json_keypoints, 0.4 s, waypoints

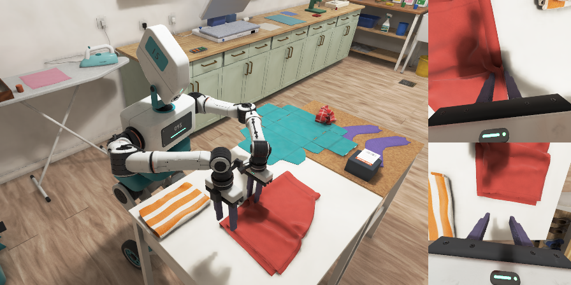R 576 -250 286, 14 1 -99, 96 -23 13, 57. L 548 13 166, 1 0 -100, -98 19 -1, 28. Base. Camera 903 -832 1099, -45 67 -59, 82 58 3
{"right": {"points": [559.9, -251.5, 404.4, 539.4, -241.5, 280.5, 613.5, -258.9, 290.6]}, "left": {"points": [546.8, 13.3, 285.7, 524.4, 17.7, 165.4, 571.9, 8.5, 166.0]}, "base": [0.0, 0.0, 0.000]}

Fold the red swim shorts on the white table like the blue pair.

{"right": {"points": [560.6, -251.9, 403.5, 539.7, -242.2, 279.6, 613.9, -259.4, 289.5]}, "left": {"points": [547.4, 12.9, 283.7, 533.9, 16.0, 163.6, 562.4, 10.2, 163.8]}, "base": [0.0, 0.0, 0.001]}
